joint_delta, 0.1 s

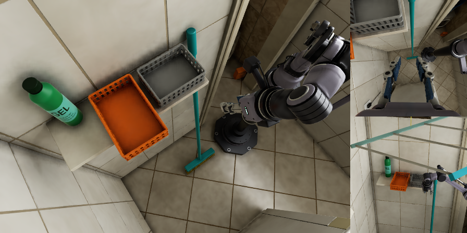R joints -17 29 50 -26 100 116, 442 29 53, -4 -46 -89, -98 18 -5, 40. Camera 698 131 579, -19 -29 -94, -82 57 -1

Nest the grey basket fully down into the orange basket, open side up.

R520488497410507426500
